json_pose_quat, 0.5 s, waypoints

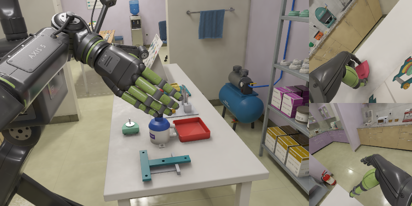R 418 -344 328, 73 18 -66, 24 -97 0, 96, tips 15 -12 123, 21 106 124, 4 106 125, -13 107 122, -28 104 102. L 348 654 15, 1 -1 -100, 95 -31 1, 33, tips 15 -15 124, 15 -81 125, 6 -44 66, -10 -41 58, -21 -40 53. Base. Camera 355 -784 497, 9 91 -41, 99 -13 -6
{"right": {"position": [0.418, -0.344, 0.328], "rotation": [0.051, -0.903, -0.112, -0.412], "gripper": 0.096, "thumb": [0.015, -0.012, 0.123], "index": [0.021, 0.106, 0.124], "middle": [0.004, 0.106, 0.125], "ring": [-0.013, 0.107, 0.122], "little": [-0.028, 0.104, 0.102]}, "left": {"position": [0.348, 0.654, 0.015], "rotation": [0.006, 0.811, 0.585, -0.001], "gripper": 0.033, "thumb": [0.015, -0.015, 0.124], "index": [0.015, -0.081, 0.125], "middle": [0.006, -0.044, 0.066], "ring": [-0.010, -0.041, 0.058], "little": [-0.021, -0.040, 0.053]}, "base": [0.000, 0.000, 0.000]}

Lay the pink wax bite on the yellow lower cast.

{"right": {"position": [0.418, -0.343, 0.329], "rotation": [0.052, -0.903, -0.112, -0.412]}, "left": {"position": [0.352, 0.644, 0.052], "rotation": [0.006, 0.849, 0.528, 0.002], "gripper": 0.018, "thumb": [0.015, -0.021, 0.123], "index": [0.016, -0.073, 0.124], "middle": [0.006, -0.045, 0.064]}}
